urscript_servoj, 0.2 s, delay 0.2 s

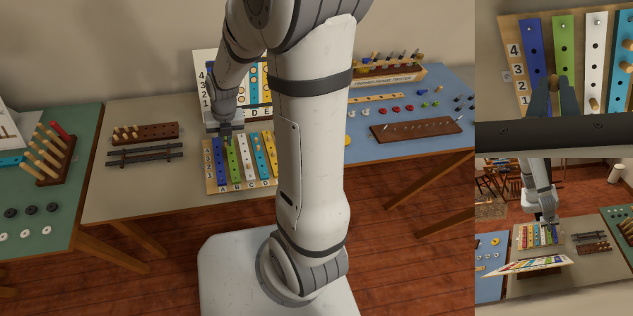R joints -14 19 127 1 34 14, 454 101 83, 1 1 -100, -1 -100 -1, 13. Torso joints 468. Base. Camera -6 139 675, 55 -9 -83, -16 -99 0
servoj([-0.2468, 0.3335, 2.2149, 0.0136, 0.5852, 0.2427])
rq_move(226)
set_torso([0.468])
set_base([0.000, 0.000, 0.0000])

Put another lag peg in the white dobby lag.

servoj([-0.1065, 0.3091, 2.3615, 0.0069, 0.4676, 0.1078])
rq_move(255)
